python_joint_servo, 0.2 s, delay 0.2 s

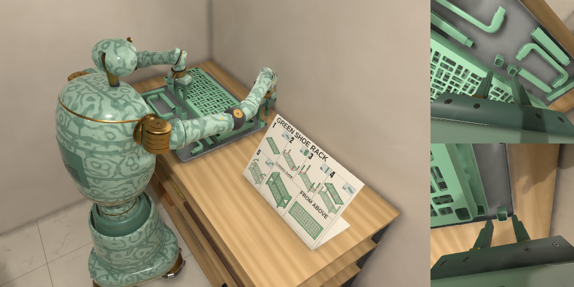R joints 93 23 -58 43 106 -125 -19, 688 -296 859, -1 0 -100, 97 -23 -1, 40. L joints 96 19 -71 102 137 -138 -40, 490 55 915, 1 1 -100, -12 99 1, 40. Torso joints 200. Base. Camera -378 -960 1825, 54 49 -68, 67 -74 -1
right.servo_j([1.626, 0.403, -1.006, 0.750, 1.850, -2.181, -0.326])
right.gripper.move(0.040)
left.servo_j([1.676, 0.339, -1.234, 1.780, 2.395, -2.415, -0.704])
left.gripper.move(0.040)
torso.move(0.200)
base.move(0.000, 0.000, 0.000)

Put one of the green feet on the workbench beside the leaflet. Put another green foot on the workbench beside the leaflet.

right.servo_j([1.625, 0.402, -1.006, 0.747, 1.849, -2.179, -0.327])
left.servo_j([1.547, 0.311, -1.227, 1.777, 2.236, -2.383, -0.947])
